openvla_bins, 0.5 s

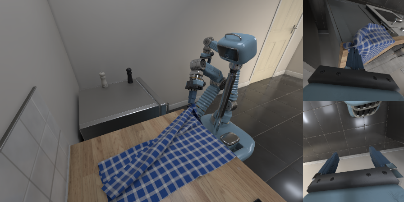R 522 -352 1359, 4 84 55, -91 25 -33, 94. L 232 4 799, -20 98 -8, 45 2 -89, 2. Camera 1405, -4 -83 -55

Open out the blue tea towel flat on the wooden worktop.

128 128 128 128 128 128 255 128 134 132 128 128 128 64
